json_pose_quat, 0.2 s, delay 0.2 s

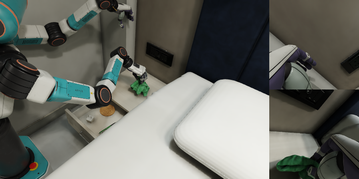R 768 -171 219, 7 -10 -99, 62 -77 12, 6, tips 15 40 122, 21 59 122, 4 62 122, -13 56 119, -27 57 108. L 819 0 512, 26 0 -97, -97 0 -26, 60, tips 15 -10 122, 21 -85 123, 4 -85 123, -12 -86 120, -27 -87 105. Camera 28 -778 1035, 55 48 -69, 69 -73 4
{"right": {"position": [0.768, -0.171, 0.219], "rotation": [0.060, 0.941, 0.331, 0.017], "gripper": 0.006, "thumb": [0.015, 0.040, 0.122], "index": [0.021, 0.059, 0.122], "middle": [0.004, 0.062, 0.122], "ring": [-0.013, 0.056, 0.119], "little": [-0.027, 0.057, 0.108]}, "left": {"position": [0.819, 0.000, 0.512], "rotation": [0.091, -0.701, 0.701, -0.093], "gripper": 0.060, "thumb": [0.015, -0.010, 0.122], "index": [0.021, -0.085, 0.123], "middle": [0.004, -0.085, 0.123], "ring": [-0.012, -0.086, 0.120], "little": [-0.027, -0.087, 0.105]}}

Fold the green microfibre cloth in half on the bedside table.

{"right": {"position": [0.775, -0.174, 0.244], "rotation": [0.043, 0.908, 0.416, 0.018], "gripper": 0.000, "thumb": [0.016, 0.052, 0.117], "index": [0.020, 0.051, 0.120], "middle": [0.004, 0.061, 0.122], "little": [-0.027, 0.057, 0.107]}, "left": {"thumb": [0.015, -0.009, 0.122], "ring": [-0.013, -0.086, 0.120], "little": [-0.028, -0.086, 0.105]}}
